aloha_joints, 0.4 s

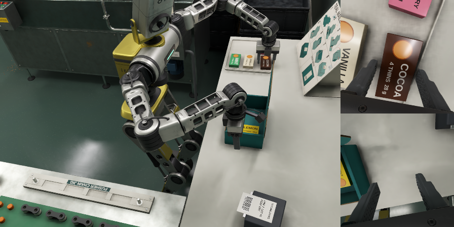R joints 101 56 -89 100 94 -95 39, 466 -271 182, 10 1 -100, 9 -100 0, 60. L joints 99 63 -117 86 -91 76 -57, 459 422 26, -2 12 -99, 98 18 0, 64. Torso joints 401. Base. Camera 604 -1016 1072, -33 63 -70, 92 36 -11
[1.729, 1.098, -2.034, 1.506, -1.580, 1.323, -0.989, 0.58, 1.767, 0.975, -1.553, 1.740, 1.647, -1.656, 0.674, 0.54, 0.401, 0.000, 0.000, 0.000]

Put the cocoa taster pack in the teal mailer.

[1.732, 1.103, -2.033, 1.512, -1.582, 1.324, -0.988, 0.58, 1.767, 0.975, -1.553, 1.740, 1.647, -1.656, 0.674, 0.54, 0.401, 0.000, 0.000, 0.000]
